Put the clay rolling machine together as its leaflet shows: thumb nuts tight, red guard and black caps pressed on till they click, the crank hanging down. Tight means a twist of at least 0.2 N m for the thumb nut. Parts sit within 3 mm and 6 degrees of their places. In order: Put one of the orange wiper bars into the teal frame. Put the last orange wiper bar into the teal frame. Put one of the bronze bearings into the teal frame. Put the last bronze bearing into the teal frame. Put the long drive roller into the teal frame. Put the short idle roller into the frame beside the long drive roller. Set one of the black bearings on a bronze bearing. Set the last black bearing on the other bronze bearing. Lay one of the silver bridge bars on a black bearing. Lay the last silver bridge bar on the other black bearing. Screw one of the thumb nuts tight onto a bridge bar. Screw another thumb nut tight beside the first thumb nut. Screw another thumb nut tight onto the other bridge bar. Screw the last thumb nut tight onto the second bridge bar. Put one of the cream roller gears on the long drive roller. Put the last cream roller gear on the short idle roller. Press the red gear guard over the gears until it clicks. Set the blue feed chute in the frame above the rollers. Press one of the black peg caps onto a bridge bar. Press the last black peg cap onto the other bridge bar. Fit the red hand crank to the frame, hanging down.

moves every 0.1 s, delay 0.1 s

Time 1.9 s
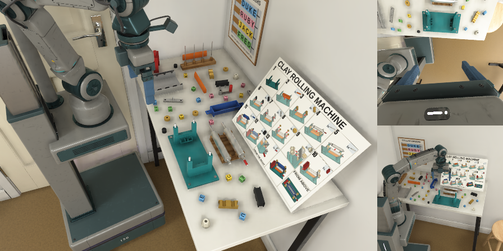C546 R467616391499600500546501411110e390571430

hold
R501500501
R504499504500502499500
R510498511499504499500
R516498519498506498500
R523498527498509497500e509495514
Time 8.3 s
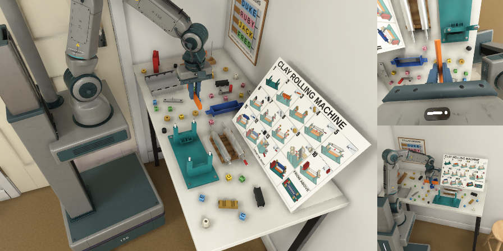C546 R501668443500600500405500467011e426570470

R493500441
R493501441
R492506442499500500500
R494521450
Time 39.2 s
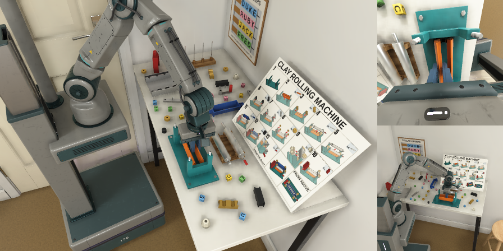C546 R503691404497600508405500468011e456585455

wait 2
R499500500
R499501500
hold
R500501500
R500502500
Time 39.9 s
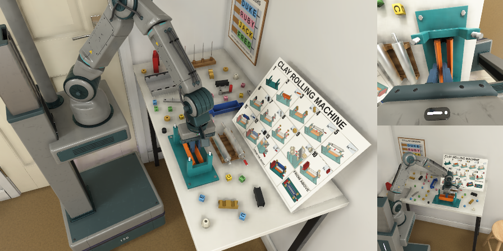C546 R502692404497600508405500468011e456585455

hold
hold
hold
hold
R500502501
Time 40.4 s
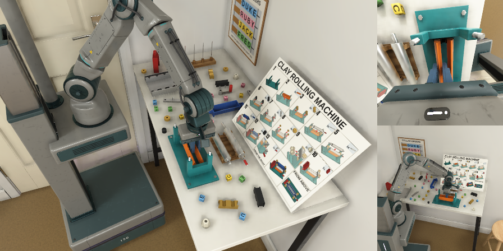C546 R502692404497600508405500468011e456585455

R500504501
R500504500
R500503500
hold
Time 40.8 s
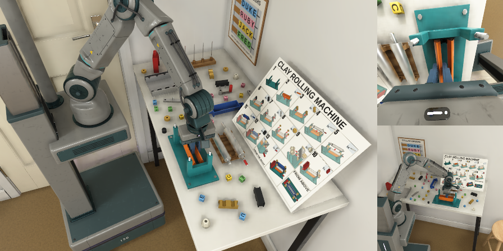C546 R502693405497600509405500468011e457586455

hold
R500500500500500500500
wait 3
R500500500500500500514
R500500500500500500506
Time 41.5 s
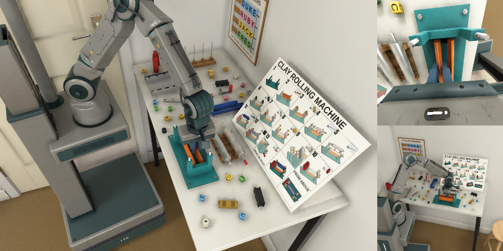C546 R502694405497600509405500468011e457586455

hold
hold
R500496499
R500487499
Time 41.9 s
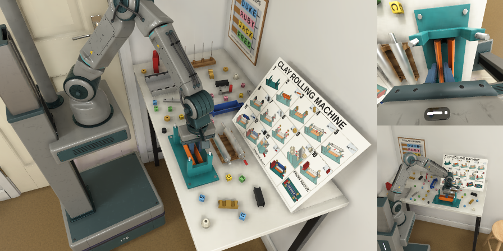C546 R502693405497600509405500468017e457586455

R500481498
R500481498
R500486499
R500493500
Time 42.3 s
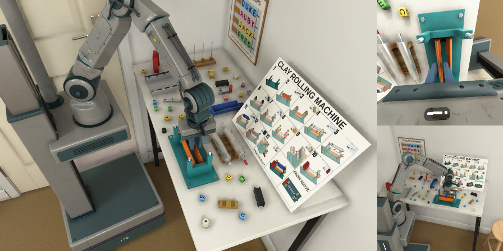C546 R503686404497600509405500468017e454584455

hold
hold
R502488496499493499516
R506475489499486498500
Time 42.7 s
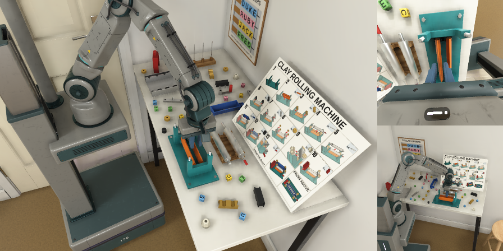C546 R503685404497600509406500467017e453583455

R512467476499477498500
R518467464498470498500
R524476454498469497500
R526487448498471498500
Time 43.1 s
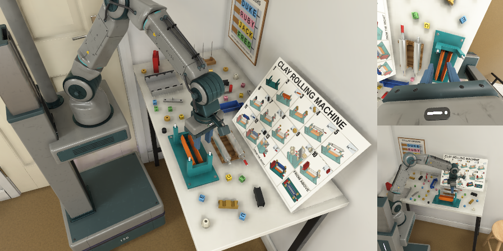C546 R509671392498600506424502435033e452583450

R528496445498473498500
R529502445498473498500
R526513449498471498500
R524527454498470498500
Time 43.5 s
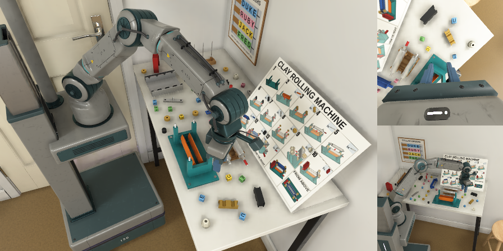C546 R521670369498600503457502410033e462595434

R518539467498472498500
R511543480498476499500
R505535491498486499500
R502523497499495499500
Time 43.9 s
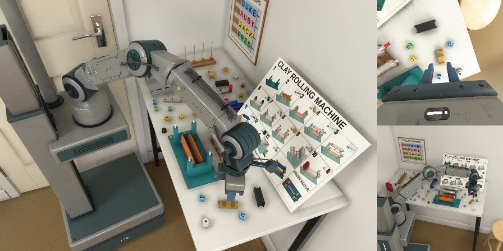C546 R527686356499600500495500400033e469610420

R500511500
hold
hold
R500499500
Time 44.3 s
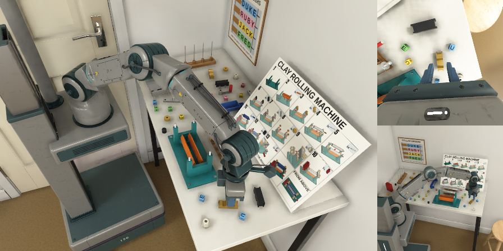C546 R528690356500600500496500400033e469612419

R500501500
R499511500
R499520501
R500522500
R500518500
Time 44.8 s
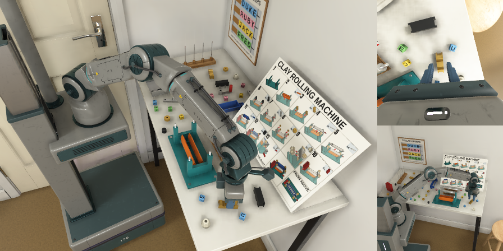C546 R527694356500600500496500400033e470613419

R499511500
hold
R500500500
R500500500500500500467
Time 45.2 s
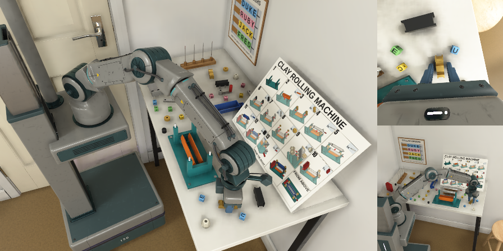C546 R527699356500600500496500400033e471615418

hold
hold
hold
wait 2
R500491500e501498504
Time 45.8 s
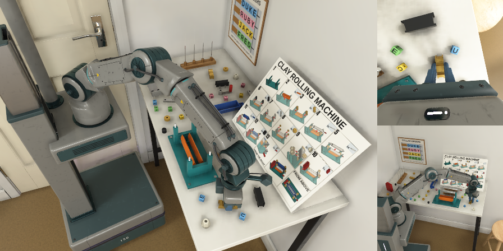C546 R527700356500600500496500400019e471615418

R500480501
R498468506500498500500
R494460511500496500500
R492451516500494500500
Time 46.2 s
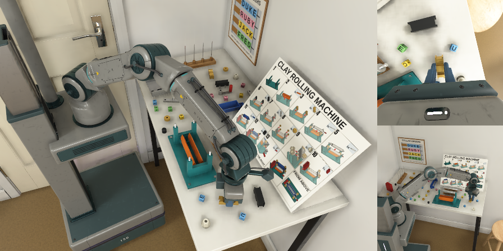C546 R527692357500600500497500400019e470611420

R489448521500493500500
R484455530500492500500
R479465540500492500500
R476476547500492500500
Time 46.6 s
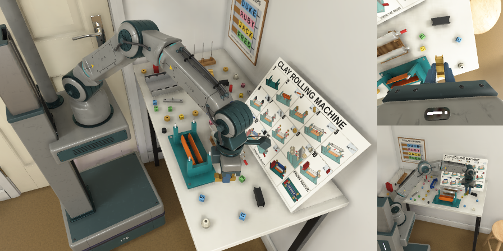C546 R522672366500600500507500400019e462597429

R474484551500493501500
R473492553501494501500
R473496553501494501500
R473499553500494500500
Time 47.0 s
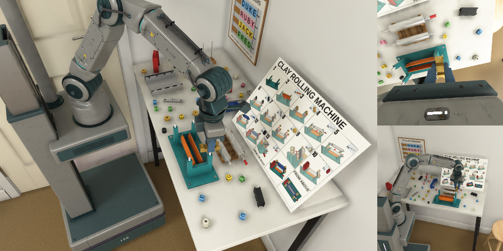C546 R511665387500600500518500402019e448581443

R473499553500494500500
R473499553500494500500
R474502550501494501500
R481513537501495501500
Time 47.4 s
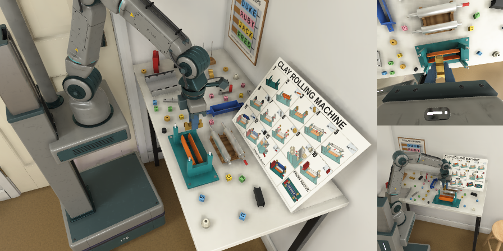C546 R499664410501600499527499404019e430571453

R489522522500496501500
R496523510
R498517504500499500500
R499509500
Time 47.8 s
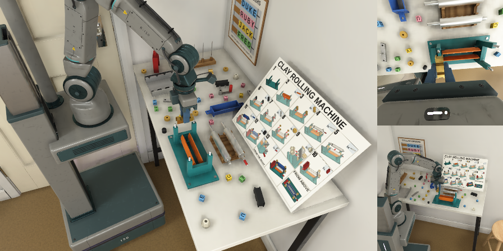C546 R493672421500600500532500405019e425570456

hold
hold
hold
R501501500
R501503500
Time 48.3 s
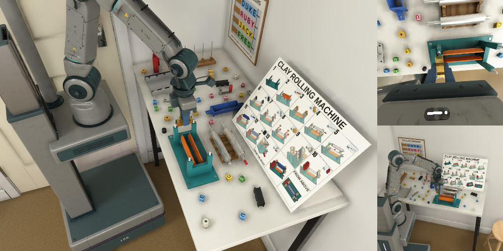C546 R493674421500600500533500406019e426570455

R500504500
R500504500
R500505500
R500505500
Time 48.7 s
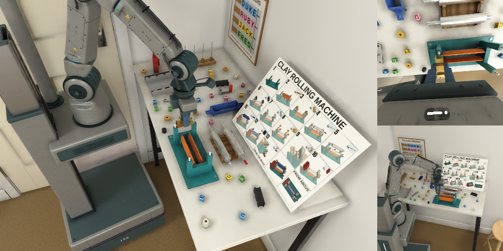C546 R493676421500600500533500406019e428570455

R500505500
R500504500
R500505500
R499505500
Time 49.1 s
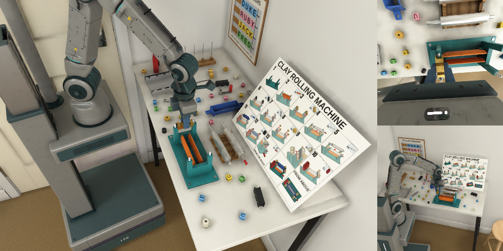C546 R494679421500600500533500406019e429571455

R500505500
R500504500
R500504500
R500504500
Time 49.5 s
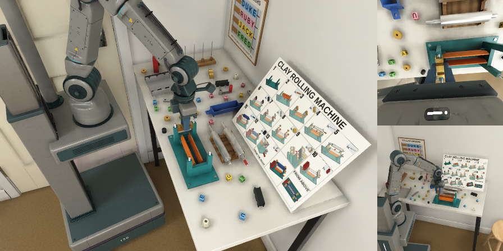C546 R493681421500600500533500406019e430571455

R500505500
R500505500
R500505500
R500505500
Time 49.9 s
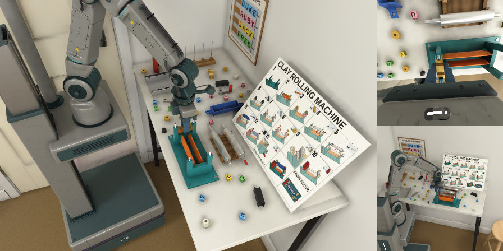C546 R493683421500600500533500405019e432572455

R500505500
R500504500
R500504500
R500505500
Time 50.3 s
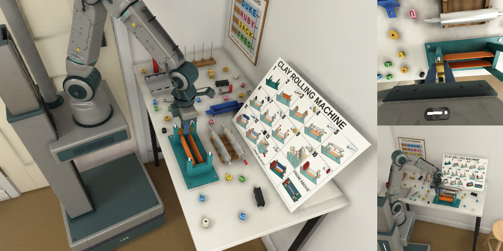C546 R493685421500600500533500406019e433572455

R500504500
hold
hold
R500500500
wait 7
R500500500500500500514
R500500500500500500508
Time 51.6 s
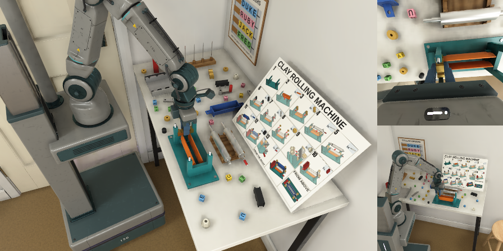C546 R493687421500600500533500406019e434573455

hold
hold
R500498500
R500491500
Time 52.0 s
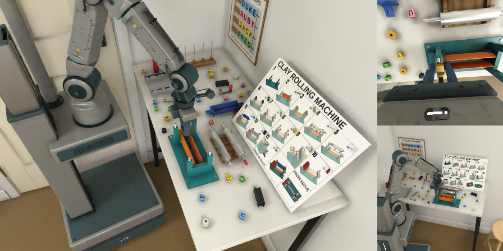C546 R493687421500600500533500406027e434573455

R500485500
R500486500
R500490500
hold
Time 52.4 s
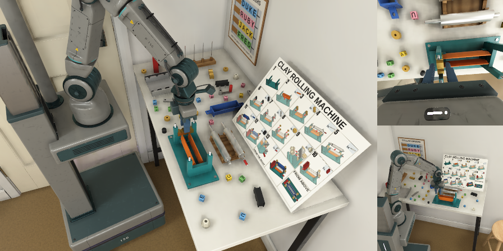C546 R493682421500600500533500406027e431571455

hold
hold
R501488504500497500506
R503474509500493500500
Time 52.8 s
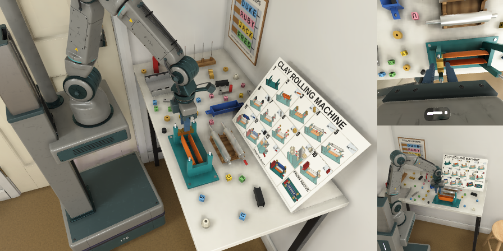C546 R494681421500600500533500406027e430571455

R504459514500489500500
R505451519500486500500
R508453529500482500500
R511461540500480500500
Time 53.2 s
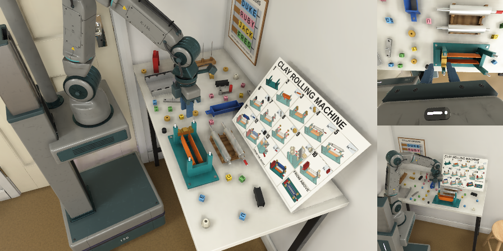C546 R495665427500600500547500412033e421568457

R515472549500482501500
R516482554500484501500
R516491557500486500500
R516496558501487500500
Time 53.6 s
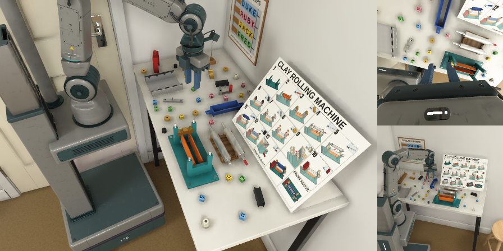C546 R501652446500600499568500427033e418568460

R516498558501486500500
R517500558500486500500
R517500558500486500500
R517500558501485500500
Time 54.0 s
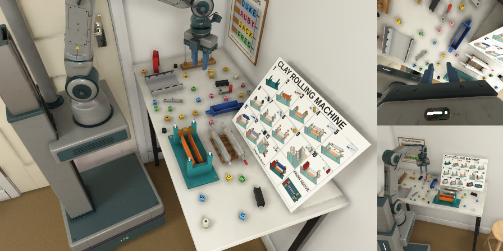C546 R508651471500600499582500443033e423569464

R517500558501485500500
R516502557500485500500
R516507557500484500500
R516514554500483500500
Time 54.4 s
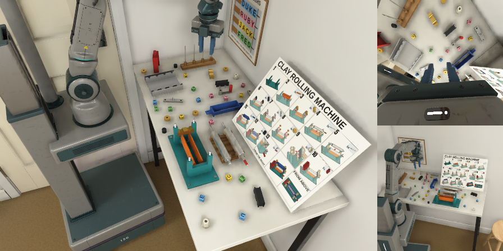C546 R515651496499600499593500462033e433573472

R514528547501483500500
R511541539501483499500
R508550529501484499500
R506554522500485500500
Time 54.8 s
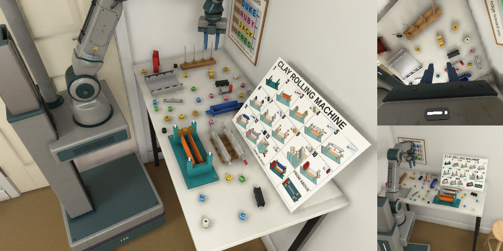C546 R521662517499600499599501487033e445580481

R505553517500487500500
R504547514501489499500
R502533508501493499500
R501520503
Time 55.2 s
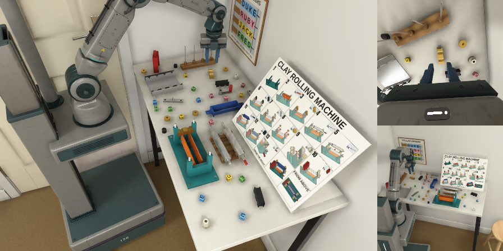C546 R523684525499600499600501507033e454588486

R501509500500500500500
R500503500
hold
hold
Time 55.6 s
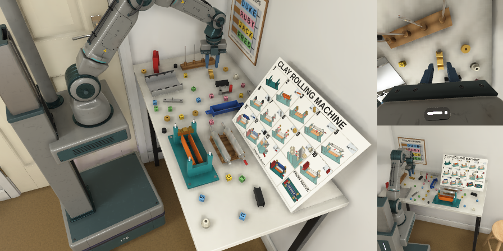C546 R523690526499600499600501509033e456590487

R500507500
R501514499
R500518499
R500518499
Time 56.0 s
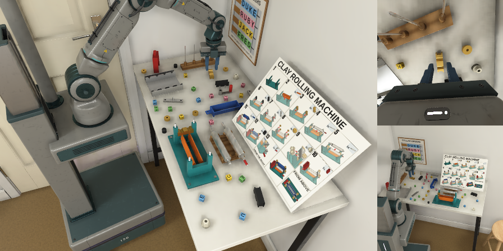C546 R523693526500600499600500509033e457591488

R500515500
R500510500
R500505500
R500502500
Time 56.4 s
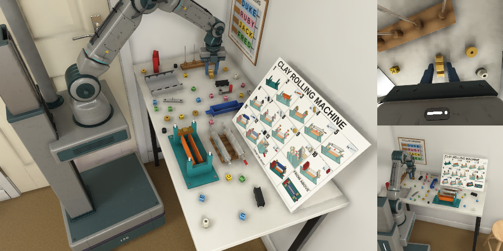C546 R523699526500600499600501509033e459593489

hold
R500500500500500500467
hold
R500500500
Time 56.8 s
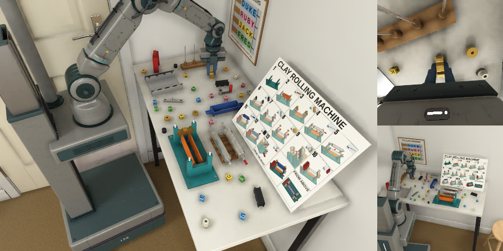C546 R523699526500600499600501509018e460593489

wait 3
R500490499
R500479498500501500500
R500467493500505500500
R499458488500509500500
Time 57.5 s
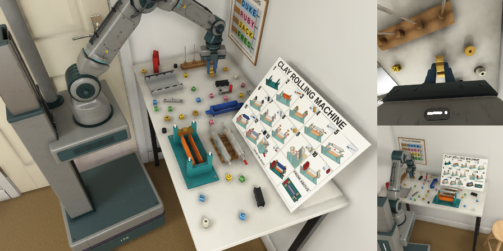C546 R523695525500600499600500509019e458592488

R498451481500513500500
R496448475500516500500
R495456464500517500500
R494466453500517500500
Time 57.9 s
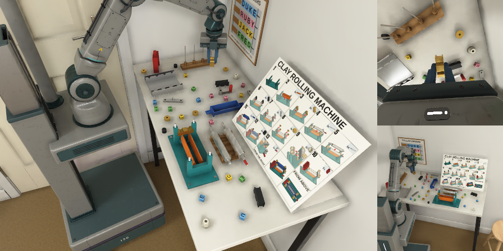C546 R523676518500600500600500490019e449583482

R493478445500516501500
R492486442500514501500
R492493441500513500500
R492497440499513500500
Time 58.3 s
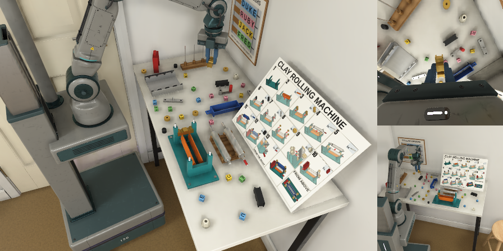C546 R520665496500600500594500467019e440576473

R492499439499513500500
R492500440500513500500
R492499440500513500500
R492500440500514501500
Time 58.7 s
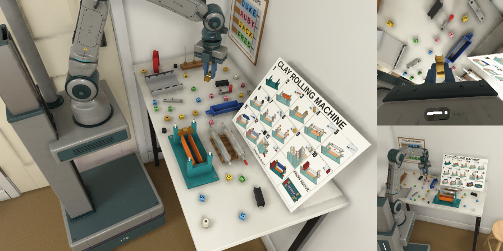C546 R516664470500600500586500449019e435573465

R493500440500514500500
R492499439499514500500
R492499440499514500500
R492500440500514500500
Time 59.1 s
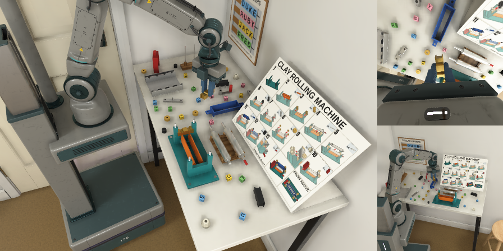C546 R513664444500600500574500433019e433572459

R492500440500514500500
R492499440500514500500
R492499440500514500500
R492500440499513500500
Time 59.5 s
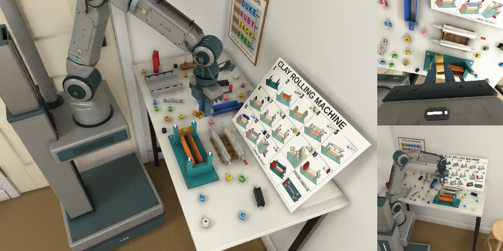C546 R510664418500600501558501419019e436573453

R492500440499513500500
R493502443500514500500
R494512456500512500500
R496522473499509500500
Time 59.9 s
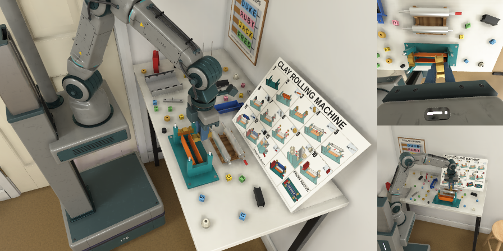C546 R507665393500600501540501408019e442577444

R499523488499505500500
R500518496
R500509500
hold
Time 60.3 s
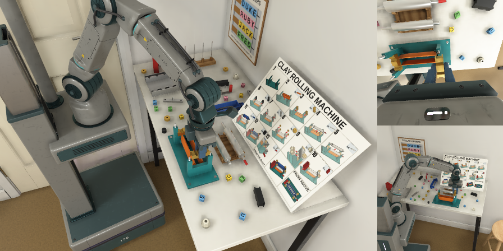C546 R506674385499600500532500405019e446581440

hold
hold
R499500500
R499502500
R500504500
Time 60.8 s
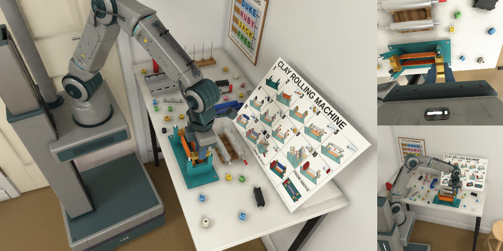C546 R506674385500600500532500405019e446581440

R500505501
R500505501
R500504500
R500504500
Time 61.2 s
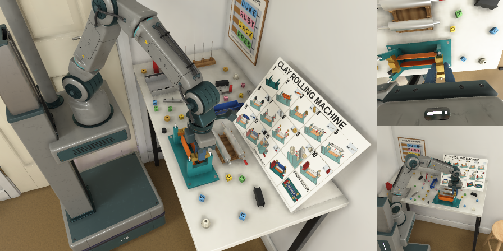C546 R506676385500600500532500405019e447581440

R500505500
R500505500
R500505500
R500504500
